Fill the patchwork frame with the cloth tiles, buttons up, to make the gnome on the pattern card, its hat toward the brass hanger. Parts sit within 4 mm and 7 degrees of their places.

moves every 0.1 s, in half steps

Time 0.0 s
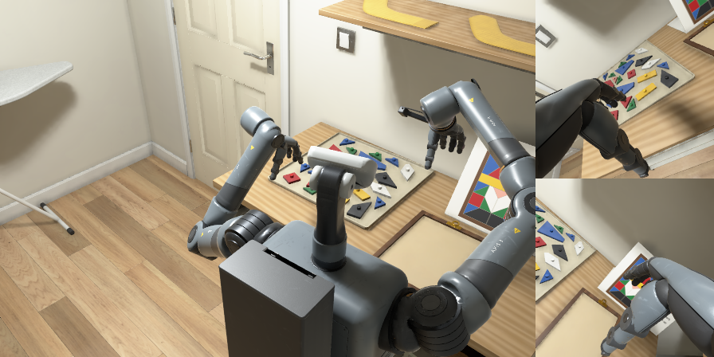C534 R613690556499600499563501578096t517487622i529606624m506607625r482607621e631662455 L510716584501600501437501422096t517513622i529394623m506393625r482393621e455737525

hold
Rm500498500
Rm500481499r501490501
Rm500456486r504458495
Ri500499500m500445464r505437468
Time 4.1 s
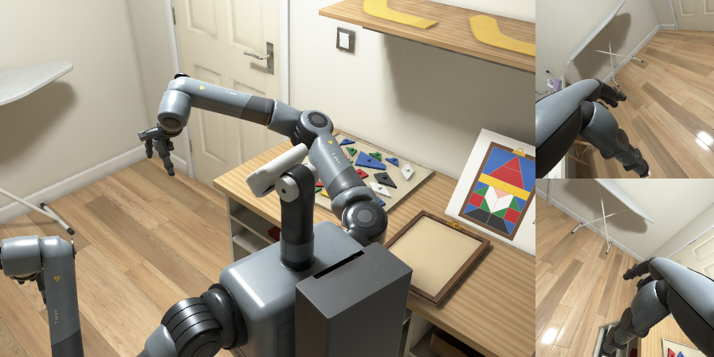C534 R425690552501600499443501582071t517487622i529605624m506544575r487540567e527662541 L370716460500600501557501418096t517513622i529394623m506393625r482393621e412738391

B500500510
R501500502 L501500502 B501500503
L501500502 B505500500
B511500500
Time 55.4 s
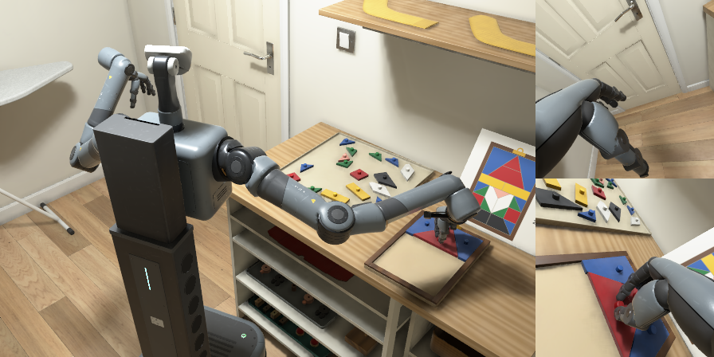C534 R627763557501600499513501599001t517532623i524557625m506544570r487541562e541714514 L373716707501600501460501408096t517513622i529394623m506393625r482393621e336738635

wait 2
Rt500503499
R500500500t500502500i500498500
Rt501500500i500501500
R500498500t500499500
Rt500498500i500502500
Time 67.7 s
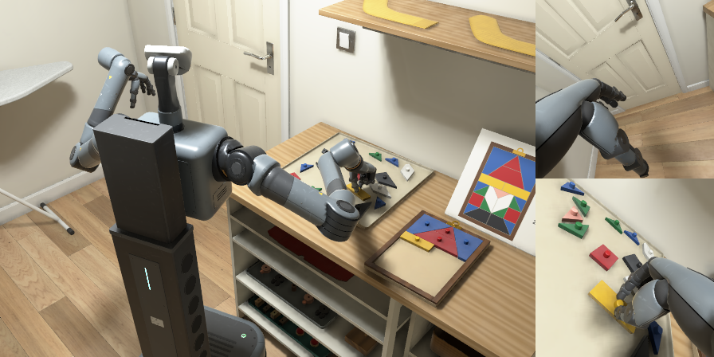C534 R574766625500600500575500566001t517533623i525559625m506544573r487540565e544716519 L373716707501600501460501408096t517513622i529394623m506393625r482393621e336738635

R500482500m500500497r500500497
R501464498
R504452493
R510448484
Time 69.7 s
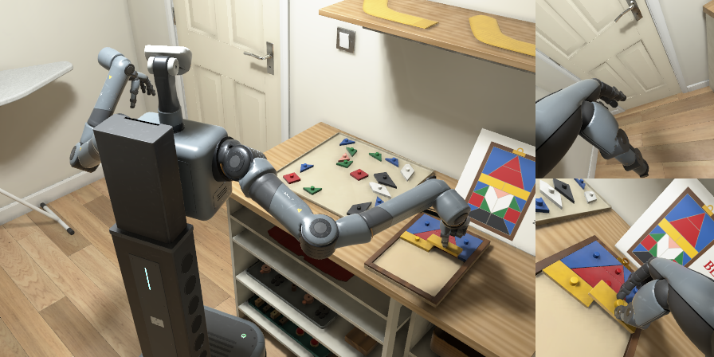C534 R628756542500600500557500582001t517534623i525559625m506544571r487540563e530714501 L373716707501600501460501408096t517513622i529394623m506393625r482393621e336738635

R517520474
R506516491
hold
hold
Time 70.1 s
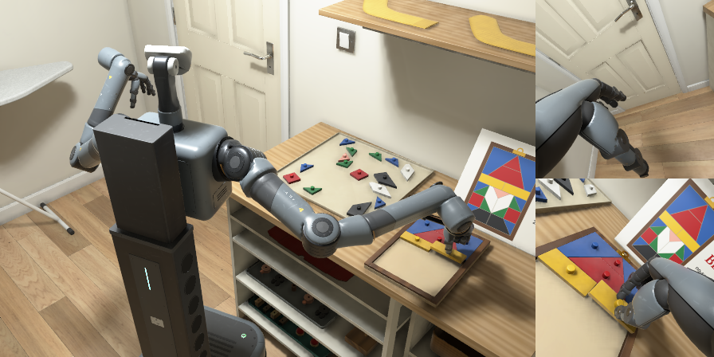C534 R630759539500600500557500582001t517534623i525559625m506544571r487540563e532715502 L373716707501600501460501408096t517513622i529394623m506393625r482393621e336738635

hold
R499502498502498501500
R497506495505496505500
R499506496508498510500
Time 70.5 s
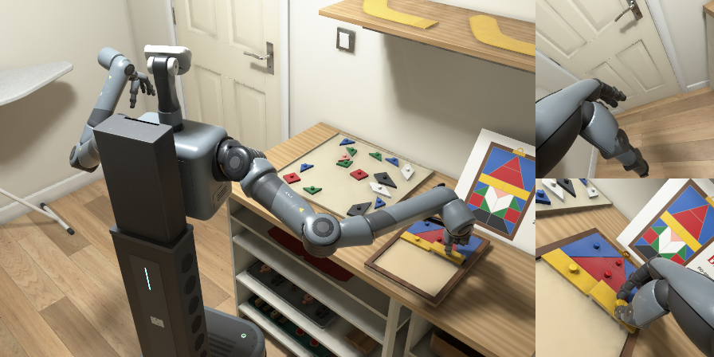C534 R629760539497600502555500583001t517534623i525559625m506544571r487540563e532715503 L373716707501600501460501408096t517513622i529394623m506393625r482393621e336738635

R503504497511500513500
R503506497512500511500
R503506497
R503504497
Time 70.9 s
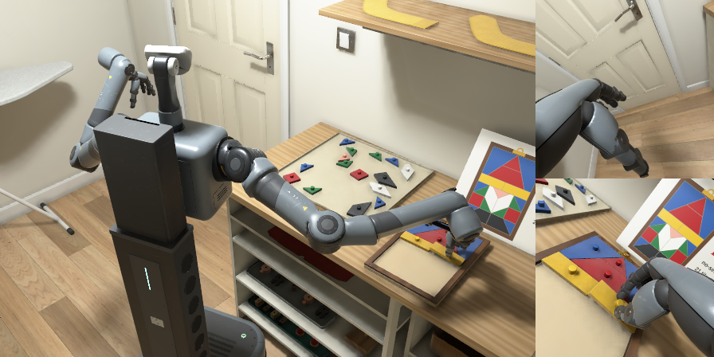C534 R630761538491599508555498583001t517534623i525559625m506544571r487540563e535715506 L373716707501600501460501408096t517513622i529394623m506393625r482393621e336738635

R501502498498500499500
R500504500495500497500
R499506502492500492500e489496487
R497506503492500490500
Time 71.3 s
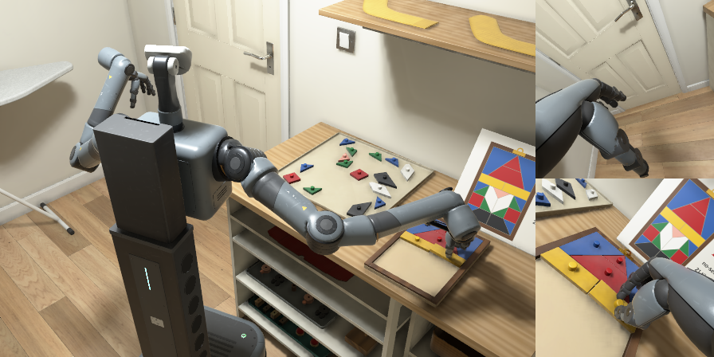C534 R630762538495600504555499583001t517534623i525559625m506544571r487540563e534715505 L373716707501600501460501408096t517513622i529394623m506393625r482393621e336738635

R499506504492500492500
R499506504494500492500
R499506504495500495500
R499506502
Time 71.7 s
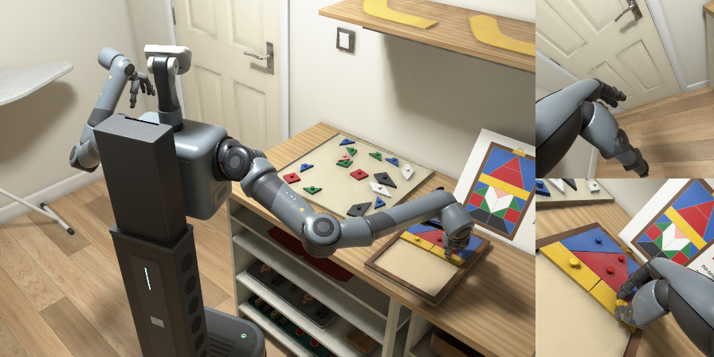C534 R630763539499600500555500583001t517534623i525559625m506544571r487540563e532715503 L373716707501600501460501408096t517513622i529394623m506393625r482393621e336738635

hold
R500500500
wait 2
Rt500502500i500498500m500500499
R500498500t499500500i500499500m500499500
Rt500499500i500501500m500500501
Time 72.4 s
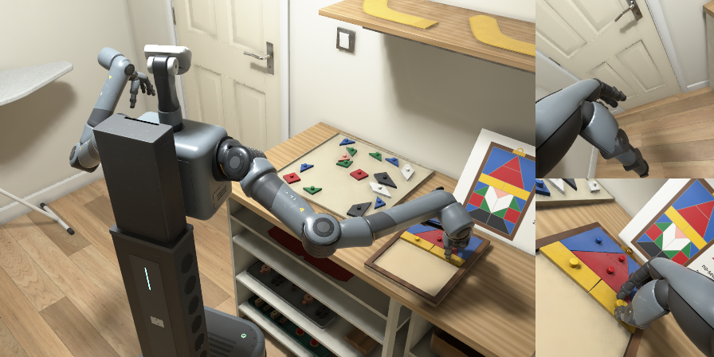C534 R630763539500600500555500583001t516533624i525559625m506544570r487540563e532715503 L373716707501600501460501408096t517513622i529394623m506393625r482393621e336738635

R500498500t500498500i500502500m500500501
R500496500t500498500i500503500
R500494500t500497500i500503500
R500490500t501494500i501506500m500500501r500500502
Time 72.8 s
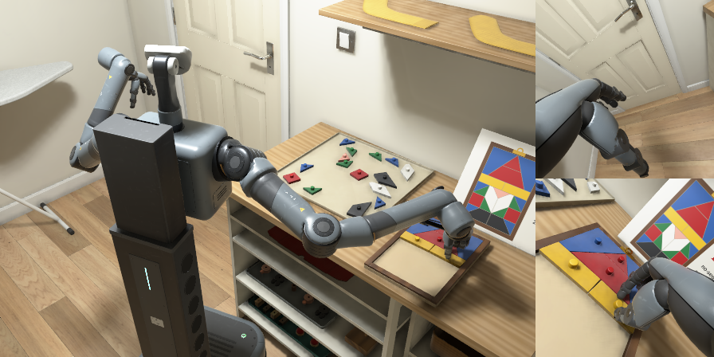C534 R630763539500600500555500583005t516531624i525562625m506544571r487540563e532715503 L373716707501600501460501408096t517513622i529394623m506393625r482393621e336738635

R499484502m500500502r500500503
R498474508500498500500i500504500m500500503r500500503
R495466519500496500500t500498500r500500502
R486474546500490500500
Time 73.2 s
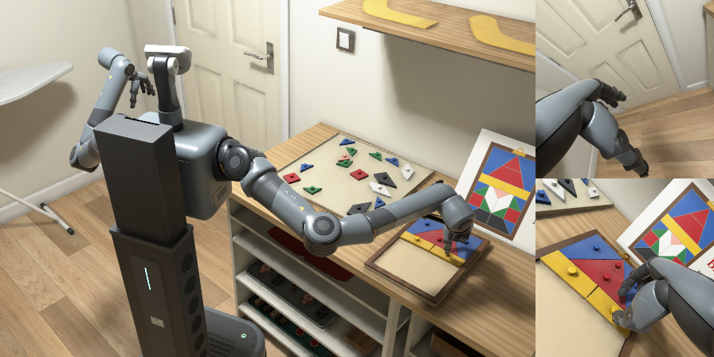C534 R630758540500600500554500584013t517526624i525567625m506544574r487540566e532713503 L373716707501600501460501408096t517513622i529394623m506393625r482393621e336738635

R479488573500484500500m500500501r500500501
R474496601500478500500e512496511
R468498620500476500500e520494518
R464500627500474500500e523496525
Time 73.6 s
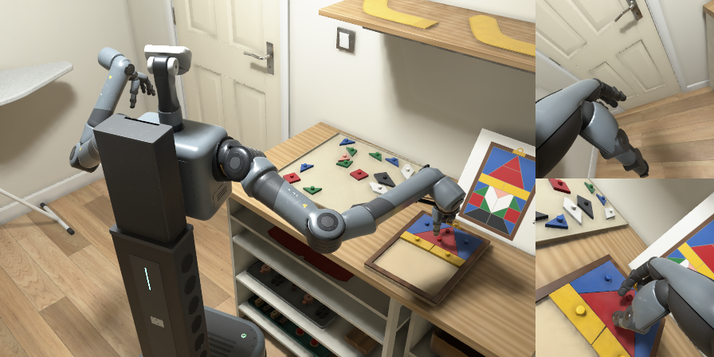C534 R624756562500600499541501591014t517525624i525567625m506544575r487540567e535713505 L373716707500600501460501408096t517513622i529394623m506393625r482393621e336738635

R464498627502472501500
R465498625502472501500
R465500625501474498500
R465500625501474498500
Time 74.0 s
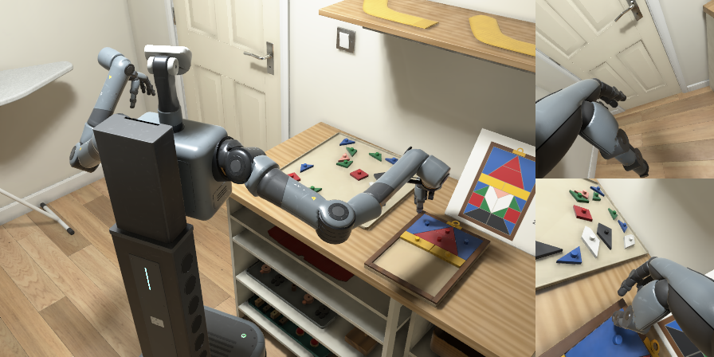C534 R616756590500600499521501598014t517525624i525567625m506544575r487540567e542712514 L373716707500600501460501408096t517513622i529394623m506393625r482393621e336738635

R465498625502474501500e537488557
R465498625502474501500
R467498626502474501500
R467500626502474501500
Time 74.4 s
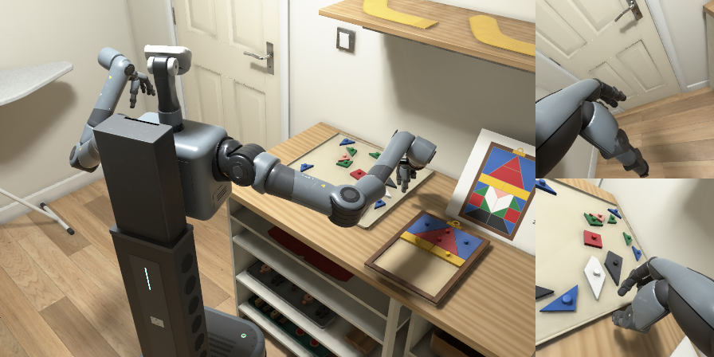C534 R608756617500600499501501600014t517525624i525567625m506544575r487540567e550710529 L373716707500600501460501408096t517513622i529394623m506393625r482393621e336738635

R467504624502474499500
R469514610502476499500
R474520590502480499500
R483522558500488500500
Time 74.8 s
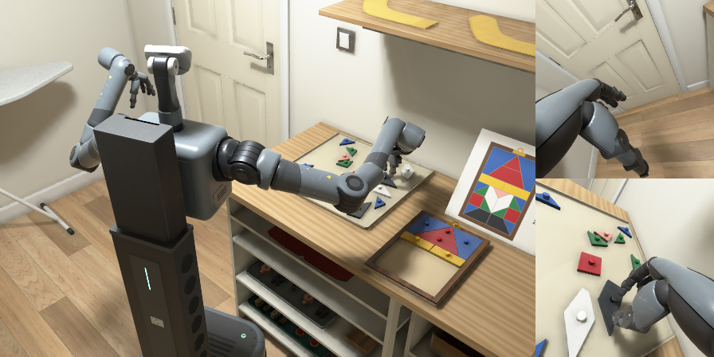C534 R602758639500600500485500599014t517525624i525567625m506544575r487540567e554715548 L373716707500600501460501408096t517513622i529394623m506393625r482393621e336738635

R492516529500494500500
R497508510
hold
hold
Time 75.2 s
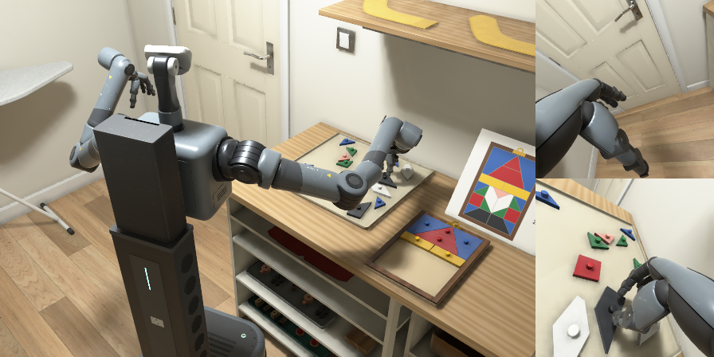C534 R601761645500600499481501598014t517525624i525567625m506544575r487540567e554716552 L373716707501600501460501408096t517513622i529394623m506393625r482393621e336738635

hold
R500514500t500503500i500497500
R501524498t500505500i500495500
R501524498t500505500i500495500
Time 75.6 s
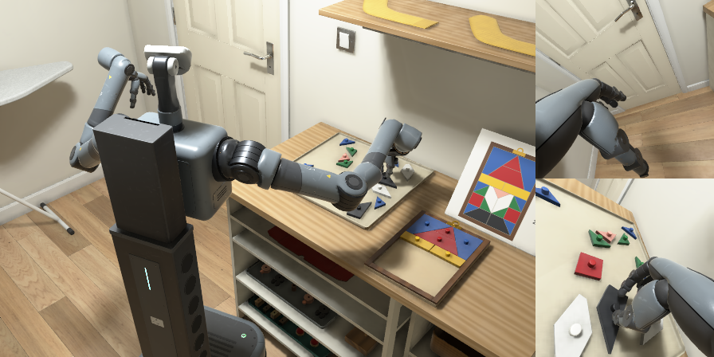C534 R600764645500600499481501598010t517528624i525565625m506544575r487540567e554717552 L373716707501600501460501408096t517513622i529394623m506393625r482393621e336738635

R500516500t500504500i500495500
R498510499t500504500i500495500
Rt500504500i500495500
R500500500t500504500i500494500
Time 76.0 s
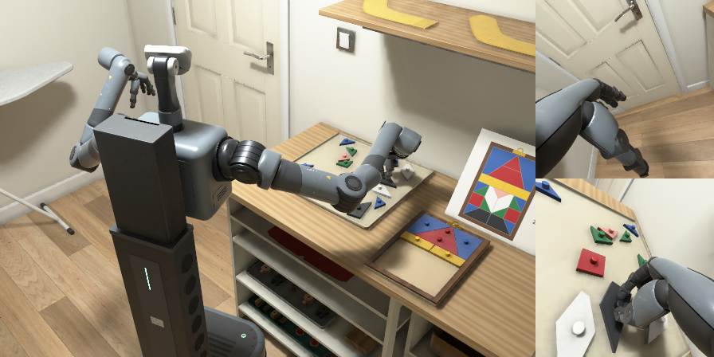C534 R600766645500600500481500598003t517532624i525559625m506544575r487540567e553718552 L373716707501600501460501408096t517513622i529394623m506393625r482393621e336738635

Rt500499500i499494500
Rt501504499i500496498m500500499r500500499
R500498500m500500497r500500498
R500484500r500500497
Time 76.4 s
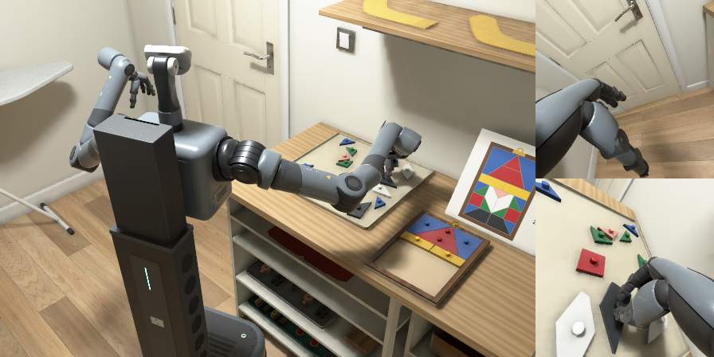C534 R600766645500600500481500598002t517532624i524557625m506544574r487540566e553718552 L373716707501600501460501408096t517513622i529394623m506393625r482393621e336738635

R501464498m500500497r500500497
R500448494502504501500m500500498
R498444483502512501500
R495462455500528500500
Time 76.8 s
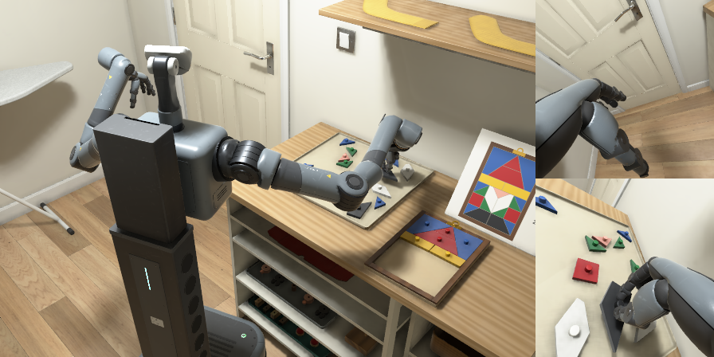C534 R600756643500600500485500599002t517533624i524558625m506544571r487540563e554715549 L373716707501600501460501408096t517513622i529394623m506393625r482393621e336738635

R492482430500542500500
R487496414500552500500t500503499m500500499r500501499e469496389
R487500408500558500500e454532399
R488504397499566502500e441542402
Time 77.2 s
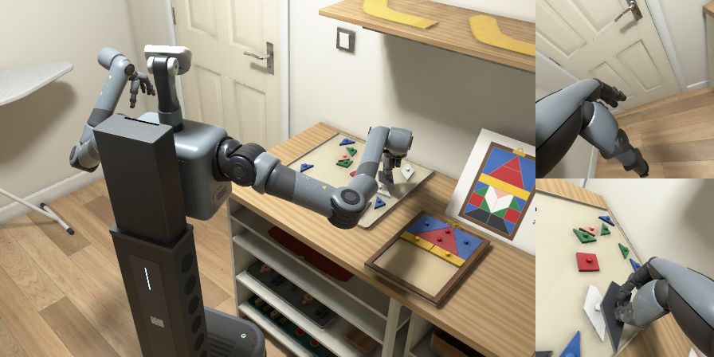C534 R598754625501600500522499598001t516533624i524558625m506544570r487541562e548715526 L373716706501600501460501408096t517513622i529394623m506393625r482393621e336738635

R488504387499572502500e434532404
R487500383500574500500e428528413
R488500381498574499500
R488502381498576501500
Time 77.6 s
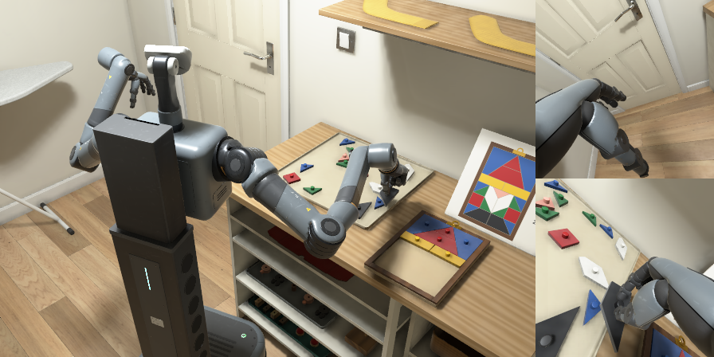C534 R596753600501600501570499572001t516533623i524558625m506544570r487541562e532721507 L373716707501600501460501408096t517513622i529394623m506393625r482393621e336738635

R488504381498576501500
R488504379498576501500
R488504379499576502500
R488504381499576502500
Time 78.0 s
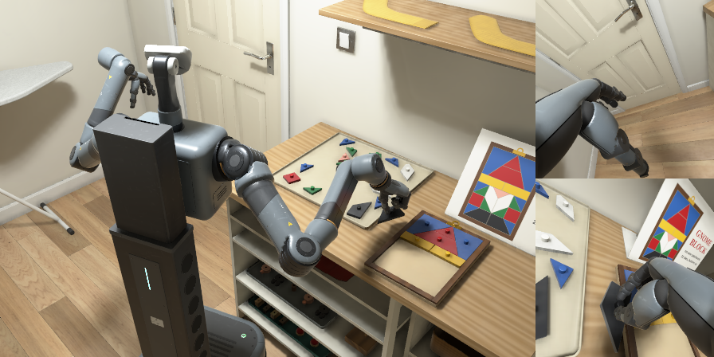C534 R593753577501600501596499529001t516533623i524558625m506544570r487541562e516727497 L373716707501600501460501408096t517513622i529394623m506393625r482393621e336738635

R488504381498576501500e448512478
R488504381498576501500e455510484
R488504379497576503500e459514489
R487508383497574503500e466514495
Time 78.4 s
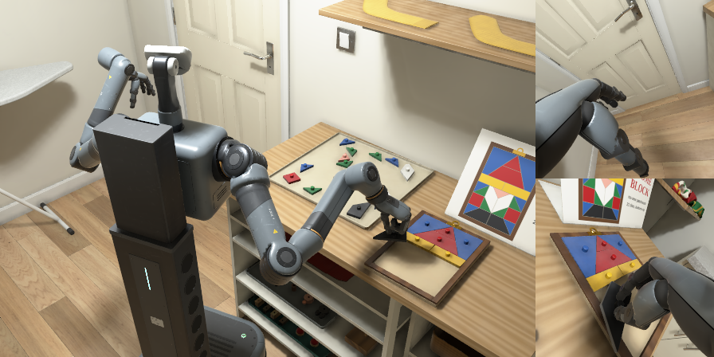C534 R591753552501600501596499474001t516533623i524558625m506544570r487541562e505730493 L373716707501600501460501408096t517513622i529394623m506393625r482393621e336738635

R488510389497570503500e471516499
R489516406499558504500e479516503
R493524434499542502500e484514504
R496528462498526501500
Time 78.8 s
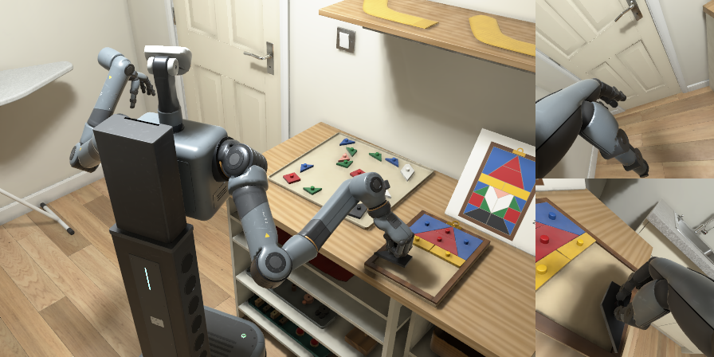C534 R588756528501600501572500431001t516533623i524558625m506544570r487541562e500732493 L373716707501600501460501408096t517513622i529394623m506393625r482393621e336738635

R496524484
R499514498499502502500
R500506500
hold
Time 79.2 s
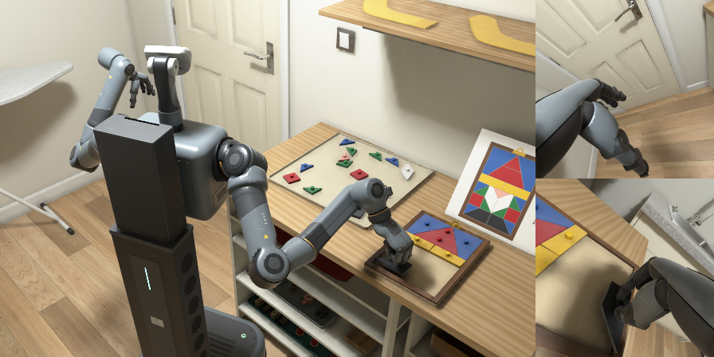C534 R588759526500600500568500427001t516533623i524558625m506544570r487541562e499733493 L373716707501600501460501408096t517513622i529394623m506393625r482393621e336738635

Rt502504499
hold
R499502502
R501506502
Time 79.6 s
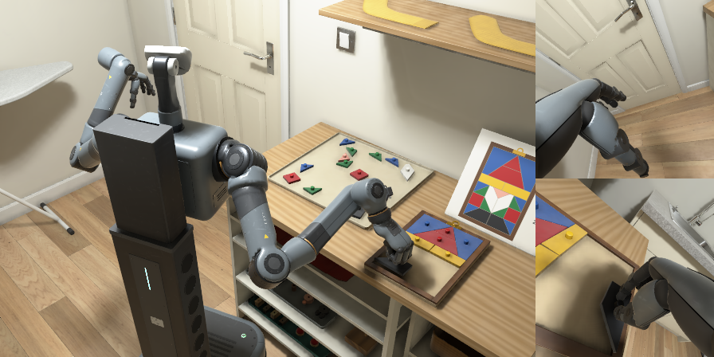C534 R588759526500600500569500427001t517533623i524558625m506544570r487541562e499734493 L373716707501600501460501408096t517513622i529394623m506393625r482393621e336738635

R501508502
R501510502502498501500
R500510500
R498510499500500500500
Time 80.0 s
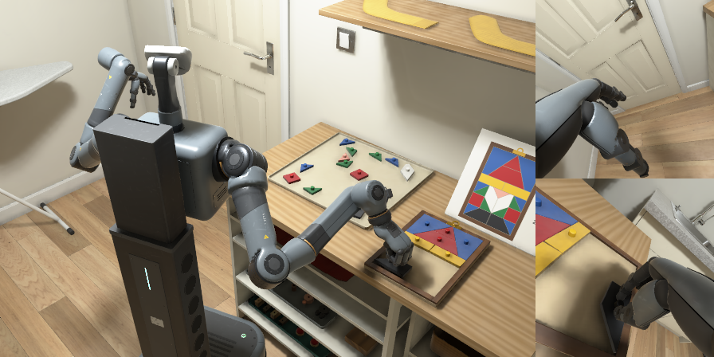C534 R588761527500600501569501428001t517533623i524558625m506544570r487541562e498734494 L373716707501600501460501408096t517513622i529394623m506393625r482393621e336738635

R498508499
R496506499
R494506498
R494504500
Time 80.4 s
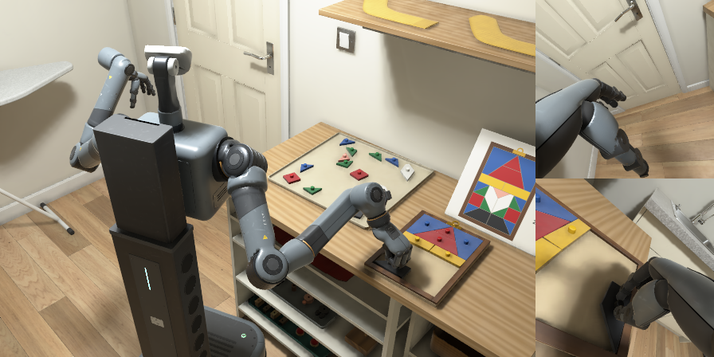C534 R587763527500600501569501428001t517533623i524558625m506544570r487541562e497734493 L373716707501600501460501408096t517513622i529394623m506393625r482393621e336738635

R496502501
R498504499
Rt500502500
hold
